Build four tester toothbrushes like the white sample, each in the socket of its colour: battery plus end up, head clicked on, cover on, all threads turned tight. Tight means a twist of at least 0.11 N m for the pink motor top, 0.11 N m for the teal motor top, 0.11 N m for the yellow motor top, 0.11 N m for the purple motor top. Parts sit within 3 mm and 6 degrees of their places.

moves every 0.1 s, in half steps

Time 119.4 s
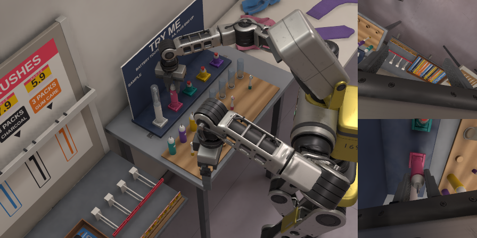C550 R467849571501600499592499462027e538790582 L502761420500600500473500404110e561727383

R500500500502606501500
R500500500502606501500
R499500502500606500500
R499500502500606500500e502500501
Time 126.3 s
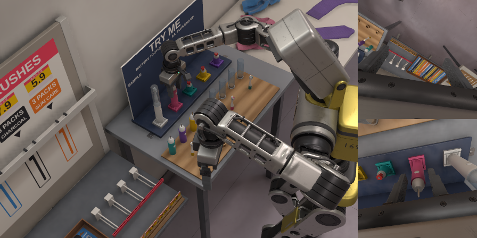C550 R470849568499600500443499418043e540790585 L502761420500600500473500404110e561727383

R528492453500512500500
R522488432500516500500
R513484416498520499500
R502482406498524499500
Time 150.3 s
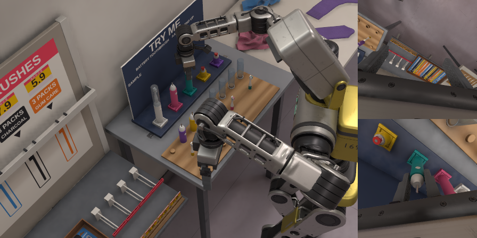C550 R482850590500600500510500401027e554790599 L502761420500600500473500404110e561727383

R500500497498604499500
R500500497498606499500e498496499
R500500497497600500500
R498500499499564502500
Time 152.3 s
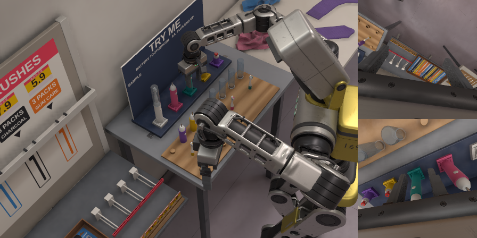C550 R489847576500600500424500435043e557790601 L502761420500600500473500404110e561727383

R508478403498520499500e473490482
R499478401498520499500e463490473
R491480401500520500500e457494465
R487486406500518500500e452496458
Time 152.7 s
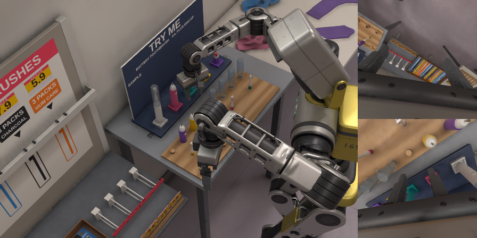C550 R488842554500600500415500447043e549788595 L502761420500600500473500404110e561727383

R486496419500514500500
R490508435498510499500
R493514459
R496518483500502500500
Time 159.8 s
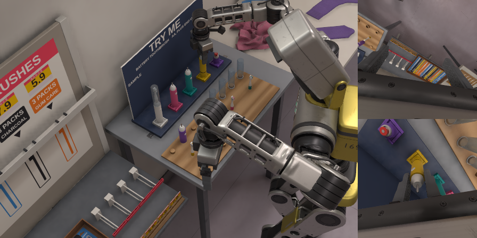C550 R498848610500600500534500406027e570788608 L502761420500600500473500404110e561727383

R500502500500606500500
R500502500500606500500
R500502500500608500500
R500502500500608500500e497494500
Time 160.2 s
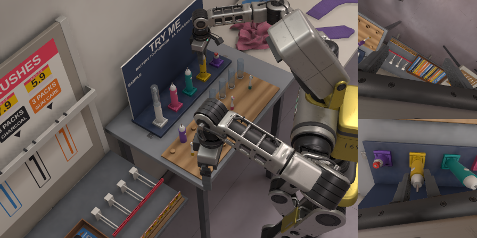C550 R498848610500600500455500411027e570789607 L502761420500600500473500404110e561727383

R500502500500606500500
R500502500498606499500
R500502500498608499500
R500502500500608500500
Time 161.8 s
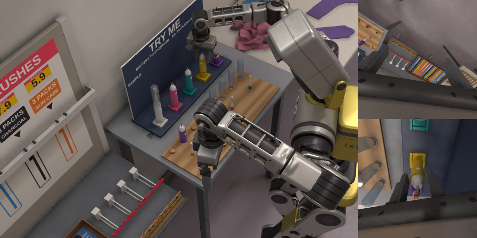C550 R498849610500600500404500527036e570789607 L502761420500600500473500404110e561727383

R500498500500392500500
R500500500500392500500
R500500500500394500500e497496500
R500500500500394500500
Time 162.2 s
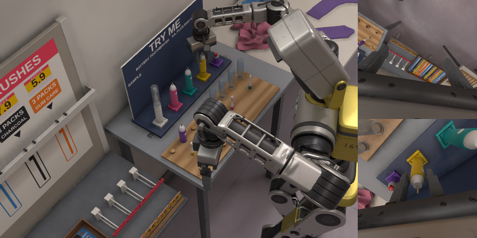C550 R498849610500600500415500448036e570789607 L502761420500600500473500404110e561727383

R500498500500394500500
R500500500500394500500
R500500500500392500500e497494500
R500500500500392500500
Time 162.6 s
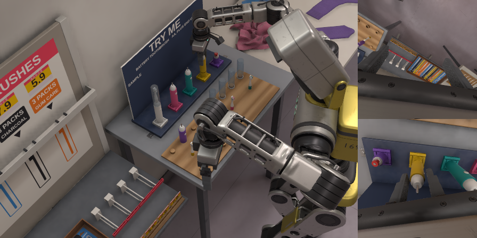C550 R498849610500600500480500402036e570788607 L502761420500600500473500404110e561727383

R500500500500394500500
R500502500500394500500
R500500500500394500500
R500500500500394500500e503496500
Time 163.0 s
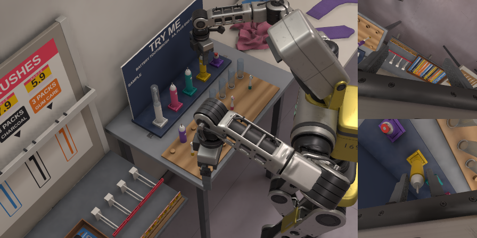C550 R498849610500600499557500418036e570789607 L502761420500600500473500404110e561727383

R500500500502392501500
R500500500502392501500
R500500500500394500500
R500500500500394500500e500498500
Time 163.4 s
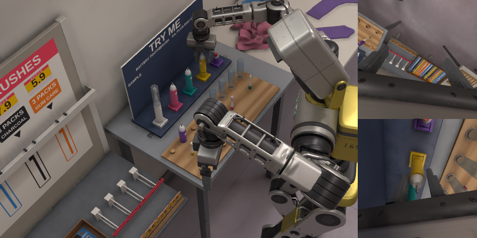C550 R498849610500600500599500486036e570789607 L502761420500600500473500404110e561727383

R500500500500394500500
R500500500500408500488
R500500500500484500500
R500500500500564500500e497496500
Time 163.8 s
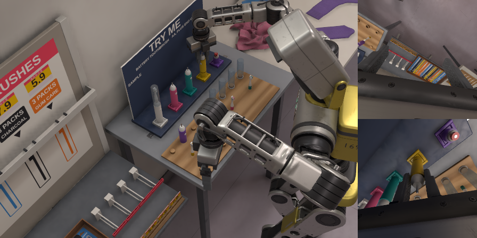C550 R498849610500600500593500537027e569789607 L502761420500600500473500404110e561727383

R500500500500600500500
R500500500500606500496
R500500500500608500500
R500502500500608500500e497496500
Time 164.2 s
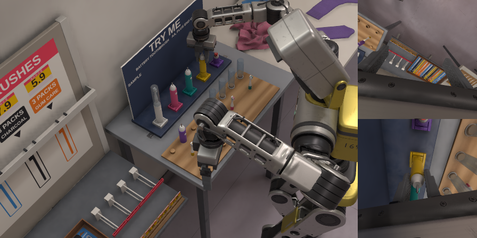C550 R497849610500600500592500460027e570789607 L502761420500600500473500404110e561727383

R500502500500606500500
R500502500500606500500
R500502500498606499500
R500500500498608499500
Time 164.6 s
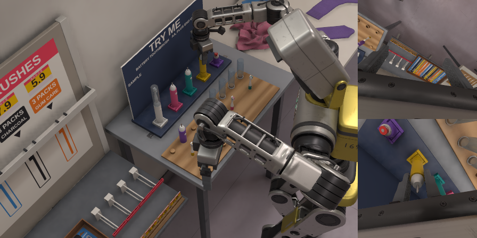C550 R497849610500600500534500406027e570789607 L502761420500600500473500404110e561727383

R500500500500608500500e497498500
R501500498500606500500
R501500498498606499500
R500500500498606499500
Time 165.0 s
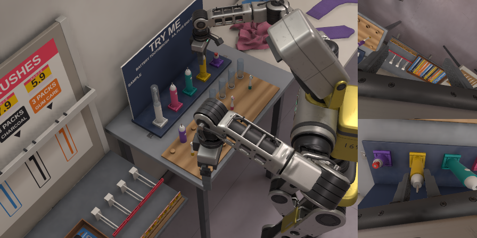C550 R497849610500600500455500411027e570789607 L502761420500600500473500404110e561727383

R500500500498608499500e496496499
R501500498500608500500
R501500498500606500500
R501500498497606500500
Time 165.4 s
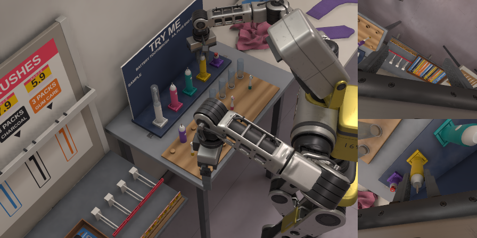C550 R497849610500600501404500472027e570789607 L502761420500600500473500404110e561727383

R500502500497608500500
R500500500498608499500e500494500
R500500500500606500500
R500500500500606500500
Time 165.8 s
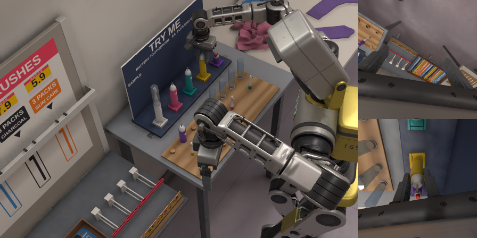C550 R498849610500600500414500551027e570789607 L502761420500600500473500404110e561727383

R500500500500606500500
R500500500500600500500
R500500500500562500500
R500500500500522500500
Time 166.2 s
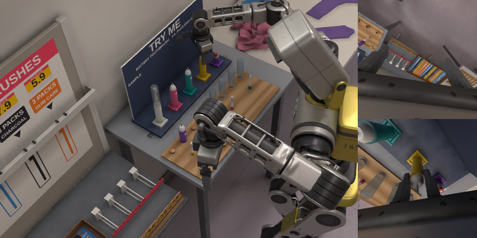C550 R498849610500600500464500593027e570790607 L502761420500600500473500404110e561727383

hold
hold
R500500500500454500510
R500500500500408500509e500494500
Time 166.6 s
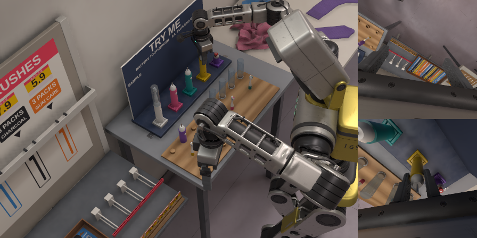C550 R498849610500600500453500588035e570790607 L502761420500600500473500404110e561727383

R500500500500394500500
R498500499500394500500
R500502500500394500500
R500500500500394500500e497496500
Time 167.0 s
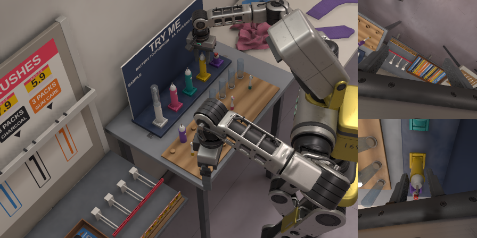C550 R497849610500600500404500527036e569789607 L502761420500600500473500404110e561727383

R500500500500394500500
R500498500500392500500
R500500500500392500500
R500500500500394500500e500496500
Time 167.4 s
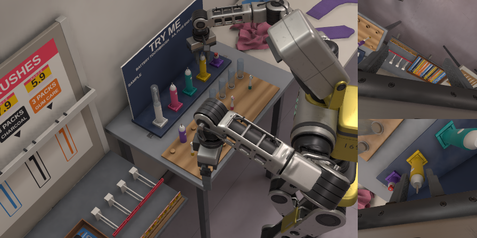C550 R497849610500600500415500448036e569789607 L502761420500600500473500404110e561727383

R500500500500394500500
R500500500500394500500
R502502501500394500500
R500500500500392500500e500498500
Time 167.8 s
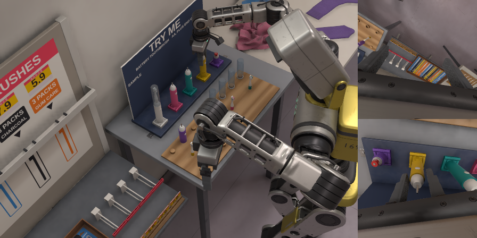C550 R497849610500600500479500402036e570789607 L502761420500600500473500404110e561727383

R500500500500392500500
R500500500500394500500
R500500500500394500500e500496500
R500500500500394500500
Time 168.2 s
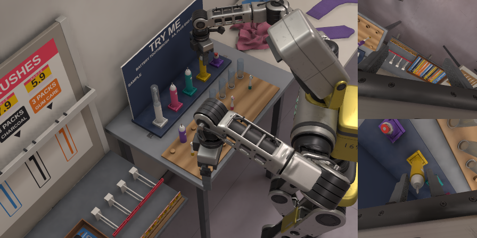C550 R498849610500600500557500418036e569788607 L502761420500600500473500404110e561727383

R500500500500394500500
R500500500500392500500
R500500500500392500500e500498500
R500500500500394500500
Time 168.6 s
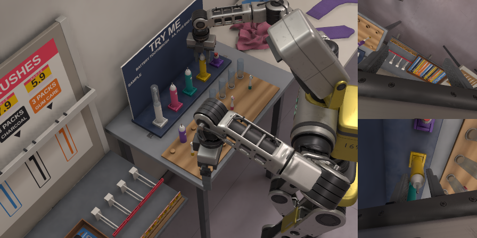C550 R498849610500600500599500486036e569789607 L502761420500600500473500404110e561727383

R500500500499394502500
R500500500499408502488
R500500500502484501500e502494501
R500500500500564500500
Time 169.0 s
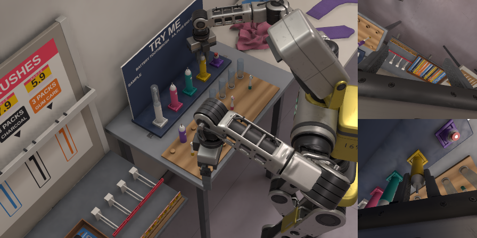C550 R498849610500600500593500537027e569788607 L502761420500600500473500404110e561727383

R500500500500600500500
R500500500500608500500
R500500500500608500496e497498500
R500500500500606500500
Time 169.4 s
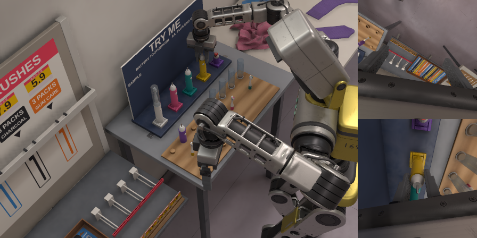C550 R497849610499600500592500460027e570788607 L502761420500600500473500404110e561727383

R500500500498606499500
R500500500498606499500
R500500500498608499500e500494500
R501500498500608500500
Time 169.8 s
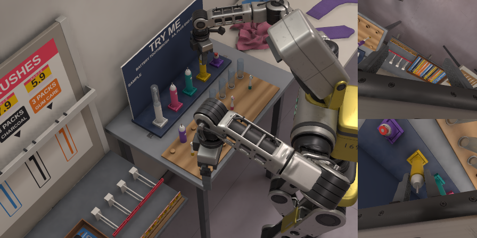C550 R497849610500600500534500406027e570788607 L502761420500600500473500404110e561727383

R501500498500606500500
R500500500498606499500
R500500500498608499500
R501500498498608499500
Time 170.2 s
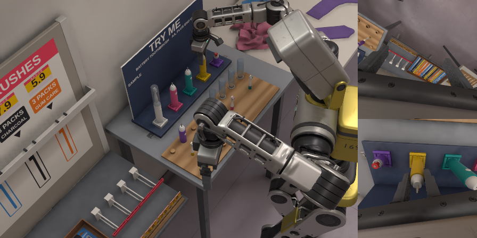C550 R497849610500600500454500411027e569789607 L502761420500600500473500404110e561727383

R501500498498606499500e503496500
R501500498500606500500
R500500500500606500500
R500500500498606499500
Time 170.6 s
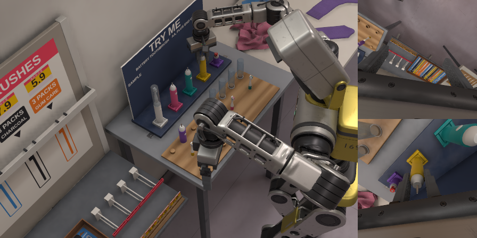C550 R498850610500600500404500472027e569789607 L502761420500600500473500404110e561727383

R500500500499608502500
R501500498500608500500e504496501
R500500500500606500500
R498500499500606500500
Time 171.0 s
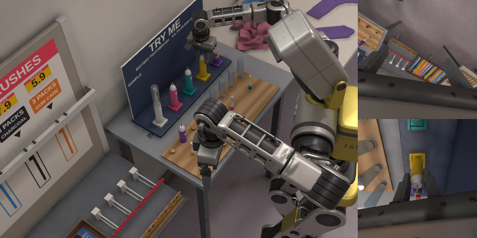C550 R498850610500600500414500551027e570789607 L502761420500600500473500404110e561727383

R500500500500608500500
R500500500500592500510
R500500500500518500509e500496500
R500500500500440500500
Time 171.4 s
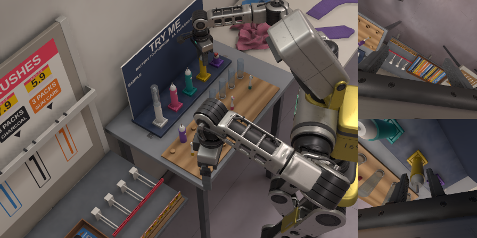C550 R498850610500600500451500587037e569789607 L502761420500600500473500404110e561727383

R500500500499404502500
R500500500500398500500
R500500500500398500500e497494500
R500500500500398500500
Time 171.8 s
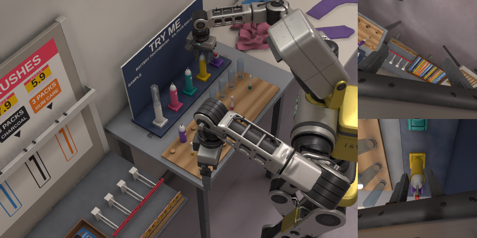C550 R498850610500600500405500530036e569789607 L502761420500600500473500404110e561727383

R500500500500398500500
R500500500500398500500
R500500500500398500500
R500500500500398500500e500496500
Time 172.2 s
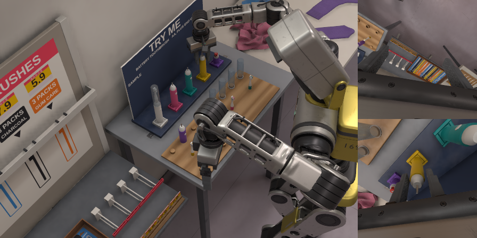C550 R497850610500600500411500455036e569789607 L502761420500600500473500404110e561727383

R500500500500396500500
R500500500500398500500
R500500500500398500500
R500500500500398500500e497496500
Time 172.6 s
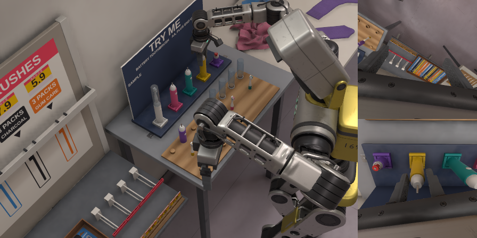C550 R497850610500600500469500405036e570789607 L502761420500600500473500404110e561727383

R500500500500398500500
R500500500500398500500
R500500500500398500500
R500500500500398500500e500496500
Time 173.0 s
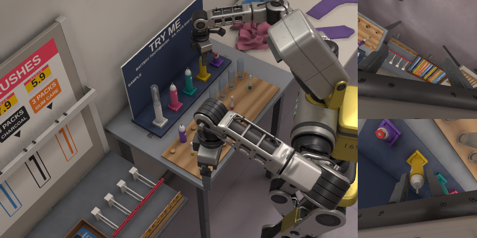C550 R497850610500600500545500411036e569789607 L502761420500600500473500404110e561727383

R500500500500398500500
R500500500500398500500
R500500500500398500500
R500500500500404500500
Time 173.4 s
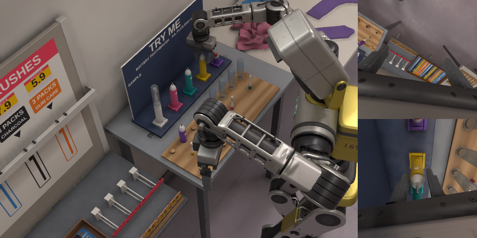C550 R497850610500600500595500468036e569789607 L502761420500600500473500404110e561727383

R500500500500440500500
Re500494500
hold
R500500500500500500486
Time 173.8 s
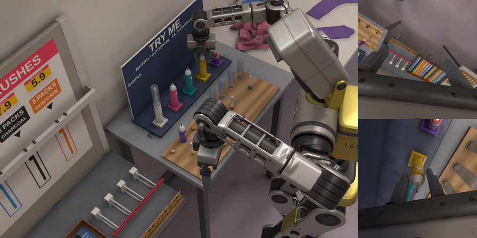C550 R497850610500600500600500495036e569788607 L502761420500600500473500404110e561727383

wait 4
R500500500500500500495
hold
hold
R500500500500546500500
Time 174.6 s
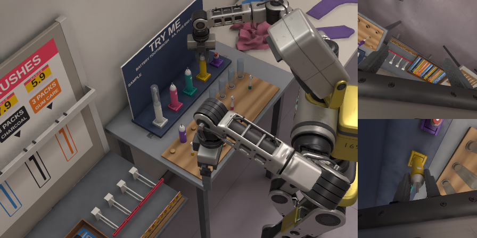C550 R498850610500600500600500495027e569788607 L502761420500600500473500404110e561727383

R500500500500592500500
R500500500500608500500
R500500500500608500500e504496501
R500500500500608500500
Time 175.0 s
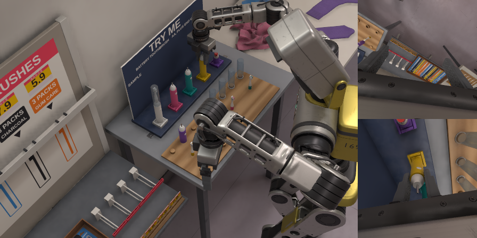C550 R497850610500600500569500428027e569789607 L502761420500600500473500404110e561727383

R500500500500610500500
R500500500500610500500
R500500500500608500500e497496500
R500500500500608500500
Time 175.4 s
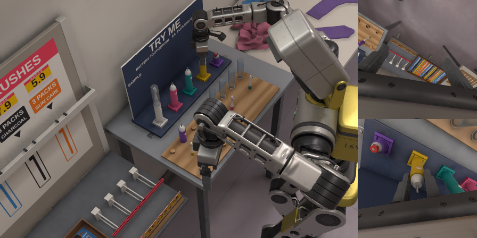C550 R497850610500600500493500400027e570789607 L502761420500600500473500404110e561727383

R500500500498602499500
R503500500498566499500
R500500500
R500500500500506500494
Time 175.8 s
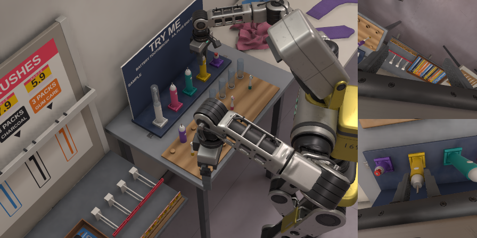C550 R498850610500600500448500415027e570789607 L502761420500600500473500404110e561727383

hold
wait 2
R500500500500502500516
hold
hold
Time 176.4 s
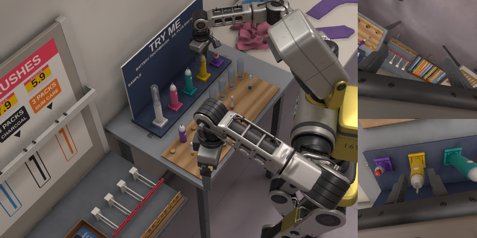C550 R498850610500600500447500415043e570789607 L502761420500600500473500404110e561727383

hold
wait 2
R507500492500502500500
R516500482
R520498465500504500500
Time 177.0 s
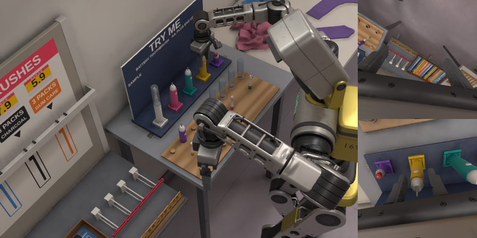C550 R499850608500600500446500416043e571789608 L502761420500600500473500404110e561727383

R519494442500508500500
R507492419500512500500
R494490404498516499500e478496492
R482488399498518499500e461494484
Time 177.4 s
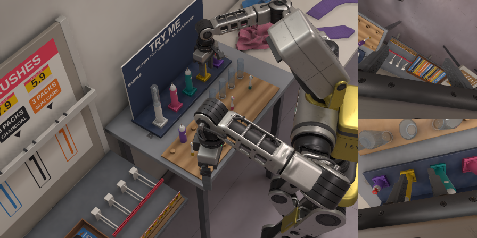C550 R501848592500600500439500421043e571789608 L502761420500600500473500404110e561727383

R473486400500520500500e450498478
R468486400500520500500e443498471
R464486402500520500500
R462486403500522500500
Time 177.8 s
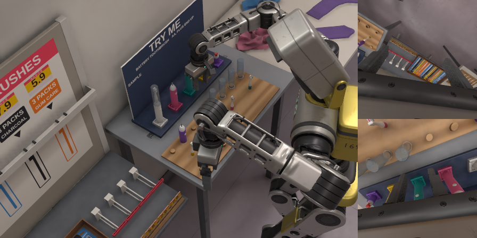C550 R494845569500600500428500431043e558788602 L502761420500600500473500404110e561727383

R461486405497522500500
R458488405498520499500
R458490405500520500500e436496439
R457492407500518500500e442494436
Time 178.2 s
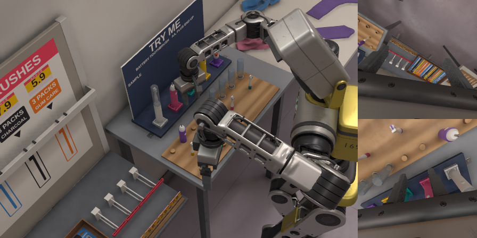C550 R485842548500600500417500444043e544788589 L502761420500600500473500404110e561727383

R457496409499516502500e446498431
R463504420499512502500e455500436
R472510435500510500500
R482516460
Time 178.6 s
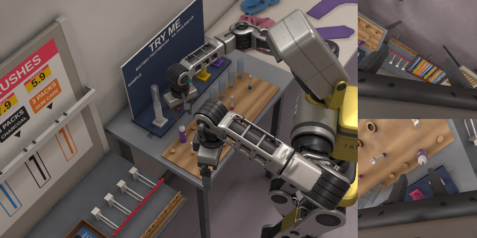C550 R477843531501600500412501452043e533788575 L502762420500600500473500404110e561727383

R490516481
R497510495
hold
R500500500
hold
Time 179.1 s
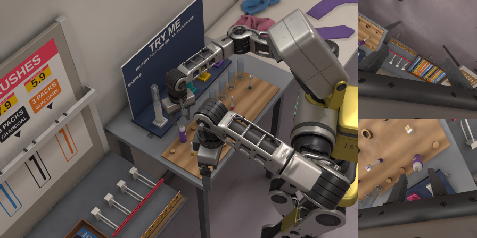C550 R475845528500600500412500453043e532789573 L502761420500600500473500404110e561727383

R500502500
R500508500
R500518500
R500534500
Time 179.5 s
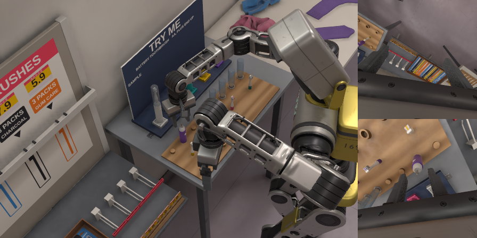C550 R475848528500600500412500453043e532790572 L502761420500600500473500404110e561727383

R500546500
R500552500
R500552500
R500538500
